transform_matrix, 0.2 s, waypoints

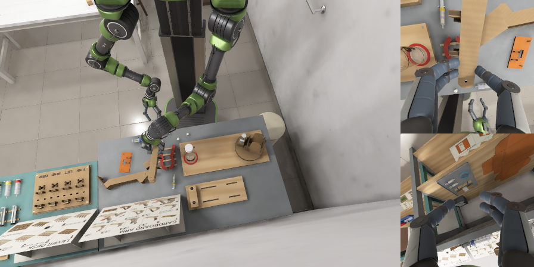R 232 -203 721, 66 18 -73, 6 95 29, 45, tips 0 -32 146, 12 31 147, -12 31 147. L 521 -109 954, 20 2 -98, 1 -100 -1, 25, tips 0 22 144, 12 -21 146, -12 -21 146. Base. Camera 864 163 2096, -37 -3 -93, -6 100 -1
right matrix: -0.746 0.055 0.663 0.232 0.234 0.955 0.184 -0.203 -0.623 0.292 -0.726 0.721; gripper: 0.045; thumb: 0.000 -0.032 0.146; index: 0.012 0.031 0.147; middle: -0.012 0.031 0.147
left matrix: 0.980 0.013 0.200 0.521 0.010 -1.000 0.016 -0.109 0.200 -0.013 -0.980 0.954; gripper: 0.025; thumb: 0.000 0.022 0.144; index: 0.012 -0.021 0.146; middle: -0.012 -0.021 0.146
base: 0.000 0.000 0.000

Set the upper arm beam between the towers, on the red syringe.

right matrix: -0.748 0.036 0.663 0.231 0.201 0.964 0.174 -0.207 -0.633 0.263 -0.728 0.716; thumb: 0.000 -0.032 0.145
left matrix: 0.977 0.029 0.210 0.485 0.022 -0.999 0.034 -0.171 0.211 -0.029 -0.977 0.938; gripper: 0.011; thumb: 0.000 -0.005 0.132; index: 0.012 0.002 0.136; middle: -0.012 0.003 0.136
